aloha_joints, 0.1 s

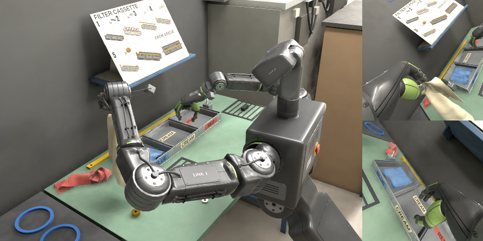R joints 68 62 -61 114 64 -59 27, 522 -222 144, 17 7 -98, 89 41 18, 44, tips 15 17 124, 24 76 125, 6 77 125, -10 41 66, -22 39 60. L joints 117 61 -87 99 103 -58 6, 524 213 363, 27 -20 -94, -76 57 -33, 0, tips 18 -45 122, 24 -58 125, 7 -55 124, -10 -42 56, -22 -42 51. Torso joints 370. Base. Camera -238 994 915, 48 -74 -48, -85 -52 -5
[2.051, 1.064, -1.521, 1.727, 1.801, -1.008, 0.103, 0.00, 0.018, -0.045, 0.122, 0.024, -0.058, 0.125, 0.007, -0.055, 0.124, -0.010, -0.042, 0.056, -0.022, -0.042, 0.051, 1.193, 1.088, -1.070, 1.981, 1.120, -1.032, 0.471, 0.46, 0.015, 0.017, 0.124, 0.024, 0.076, 0.125, 0.006, 0.077, 0.125, -0.010, 0.041, 0.066, -0.022, 0.039, 0.060, 0.370, 0.000, 0.000, 0.000]

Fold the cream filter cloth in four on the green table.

[2.057, 1.043, -1.496, 1.703, 1.848, -1.036, 0.063, 0.00, 0.018, -0.065, 0.112, 0.021, -0.046, 0.120, 0.006, -0.045, 0.119, -0.010, -0.042, 0.056, -0.022, -0.042, 0.051, 1.194, 1.088, -1.070, 1.981, 1.120, -1.032, 0.471, 0.46, 0.015, 0.017, 0.124, 0.024, 0.076, 0.125, 0.006, 0.076, 0.125, -0.010, 0.041, 0.065, -0.021, 0.039, 0.059, 0.370, 0.000, 0.000, 0.000]
